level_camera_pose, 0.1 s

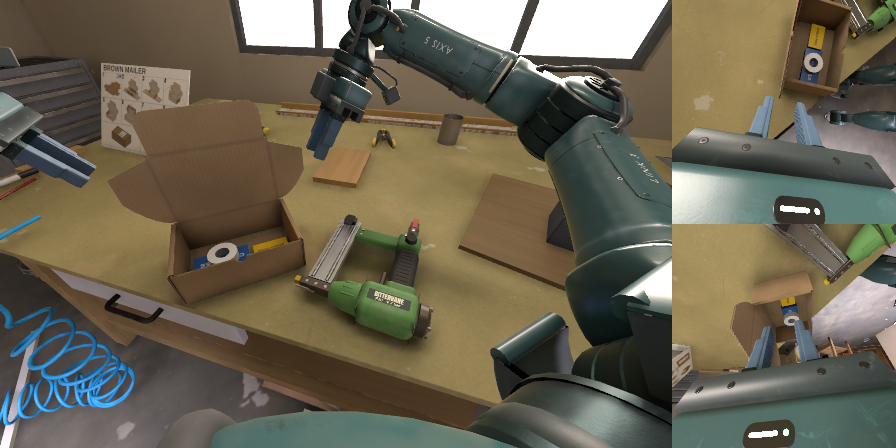R -35 196 448, -43 89 -18, 40 1 -92, 30. L -410 202 369, 50 84 22, 40 1 -92, 30. Base. Head -26 40. Camera 420, 0 64 77, 100 0 0
R491549362457589482540501408030 L397551342550584522540501408030 B500500500 E500500

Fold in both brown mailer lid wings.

R490545373453586481540501408030
